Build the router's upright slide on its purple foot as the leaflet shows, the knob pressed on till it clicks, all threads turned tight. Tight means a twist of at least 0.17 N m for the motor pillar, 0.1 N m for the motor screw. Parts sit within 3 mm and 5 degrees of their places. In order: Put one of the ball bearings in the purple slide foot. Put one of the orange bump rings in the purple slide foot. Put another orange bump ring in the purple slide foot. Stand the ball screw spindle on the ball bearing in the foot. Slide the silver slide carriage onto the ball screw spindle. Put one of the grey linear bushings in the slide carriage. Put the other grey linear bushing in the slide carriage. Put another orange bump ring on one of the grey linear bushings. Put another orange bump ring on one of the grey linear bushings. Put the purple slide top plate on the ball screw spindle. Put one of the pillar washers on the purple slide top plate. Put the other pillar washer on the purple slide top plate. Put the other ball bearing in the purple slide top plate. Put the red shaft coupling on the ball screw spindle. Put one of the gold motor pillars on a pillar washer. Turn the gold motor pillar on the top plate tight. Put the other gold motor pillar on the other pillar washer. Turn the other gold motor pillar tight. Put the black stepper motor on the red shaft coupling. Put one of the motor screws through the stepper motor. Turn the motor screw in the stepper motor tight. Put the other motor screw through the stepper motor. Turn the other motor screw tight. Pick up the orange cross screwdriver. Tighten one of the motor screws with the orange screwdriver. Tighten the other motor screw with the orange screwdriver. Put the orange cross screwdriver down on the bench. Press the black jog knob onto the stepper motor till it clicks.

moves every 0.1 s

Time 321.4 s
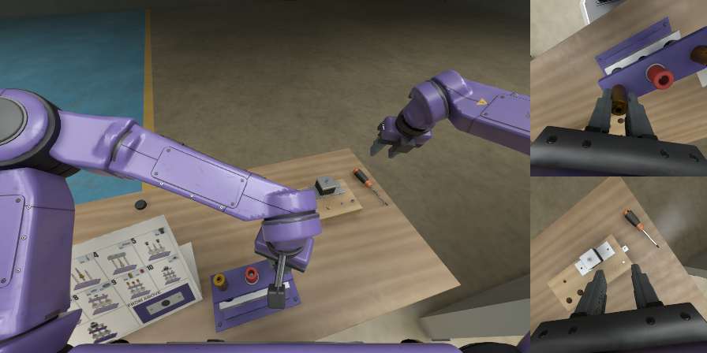C550 R586600358506594534598500483038e623542266 L511617287500600500408500538023e431540302 E500550

hold
L500500499500502500500
L500500499500502500515
hold
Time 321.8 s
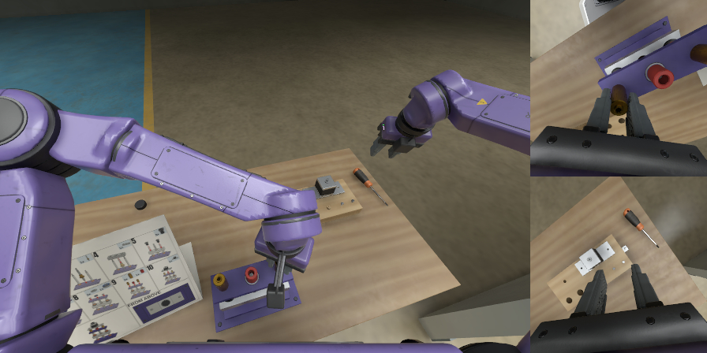C550 R586600358506594534598500483038e623542266 L511617287500600500408500539038e431540302 E500550

hold
L500500500
L500499500
L500494500
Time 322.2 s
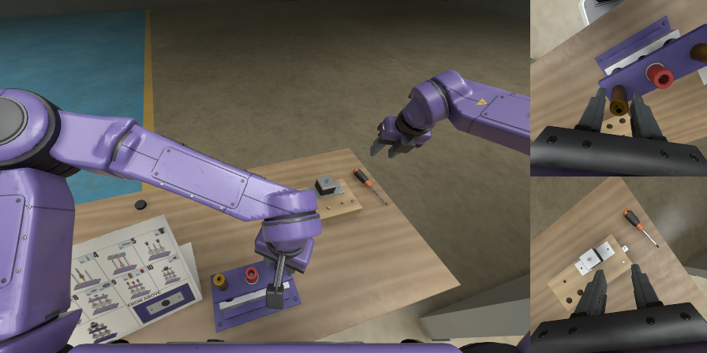C550 R586600358506594534598500483038e623542266 L511617287500600500408500540038e431540302 E500550

L500488500
L500477500
L500467500e495483490
L500460500
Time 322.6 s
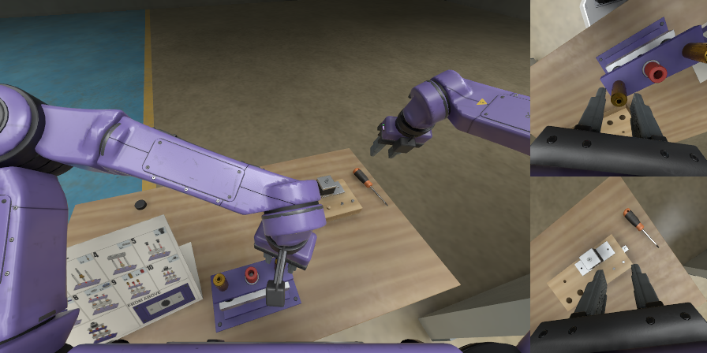C550 R586600358506594534598500483038e623542266 L511610287500600500408500540038e430538300 E500550

L500458500
L500464499
L500473499
L500484500
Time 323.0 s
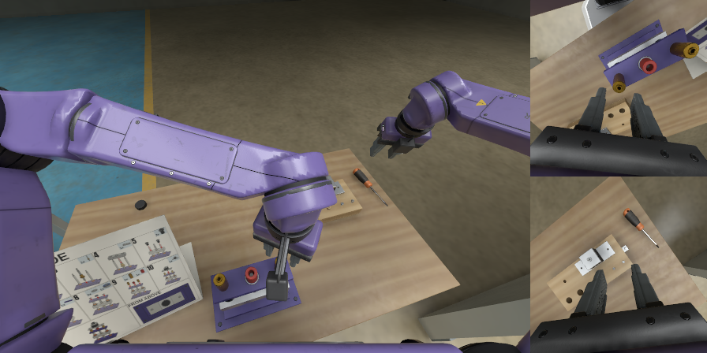C550 R586600358506594534598500483038e623543266 L511600287500600500408500540038e429533297 E500550

L500492500
hold
hold
hold
hold
